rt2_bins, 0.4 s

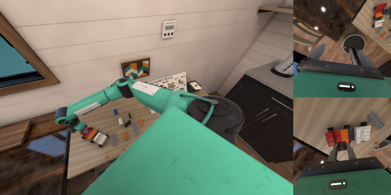R 610 50 135, 0 -2 -100, -91 -41 1, 31. L 391 375 500, 0 0 -100, 0 -100 0, 110. Base. Head -46 49. Camera 110 -53 797, 46 -48 -75, -72 -70 0

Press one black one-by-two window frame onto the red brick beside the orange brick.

0 134 141 121 128 128 123 213 128 128 128 128 128 128 0 128 128 128 128 128
